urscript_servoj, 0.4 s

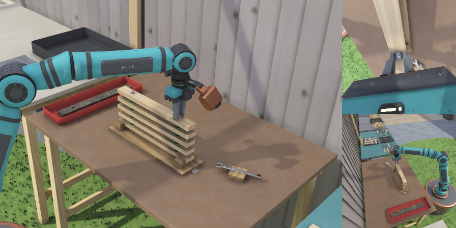R joints 41 17 74 0 90 60, 637 -507 208, -1 1 -100, 98 -20 -1, 21. Camera -587 -1222 1052, 73 45 -51, 54 -84 3
servoj([0.7213, 0.2956, 1.2845, 0.0002, 1.5655, 1.0494])
rq_move(206)

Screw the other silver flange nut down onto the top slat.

servoj([0.7221, 0.2909, 1.2910, 0.0045, 1.5559, 0.0602])
